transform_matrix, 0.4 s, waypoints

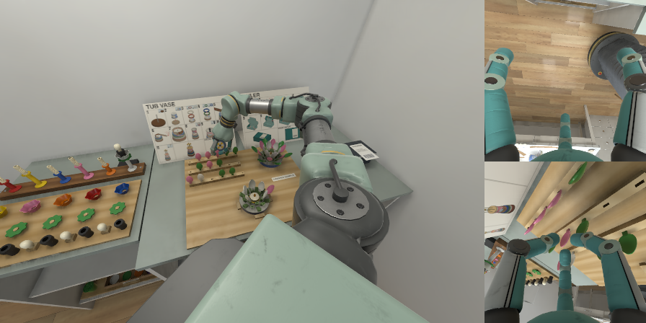R 528 -431 117, 24 27 -93, -92 36 -14, 19, tips 0 -18 147, 15 9 146, -15 9 146. L 554 333 340, 0 0 -100, 0 -100 0, 142, tips 0 82 147, 71 -41 147, -71 -41 147. Base. Head -51 45. Camera 78 -64 612, 45 -55 -70, -77 -63 0
right matrix: -0.304 -0.921 0.243 0.528 -0.893 0.364 0.266 -0.431 -0.334 -0.136 -0.933 0.117; gripper: 0.019; thumb: 0.000 -0.018 0.147; index: 0.015 0.009 0.146; middle: -0.015 0.009 0.146
left matrix: 1.000 0.001 -0.002 0.554 0.001 -1.000 0.000 0.333 -0.002 0.000 -1.000 0.340; gripper: 0.142; thumb: 0.000 0.082 0.147; index: 0.071 -0.041 0.147; middle: -0.071 -0.041 0.147
base: 0.000 0.000 0.000
head: -0.887 0.777

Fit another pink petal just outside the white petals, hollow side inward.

right matrix: -0.534 -0.815 0.225 0.589 -0.786 0.577 0.224 -0.425 -0.312 -0.057 -0.948 0.103; index: 0.015 0.009 0.147
left matrix: 1.000 0.001 0.000 0.554 0.001 -1.000 -0.001 0.333 0.000 0.001 -1.000 0.340
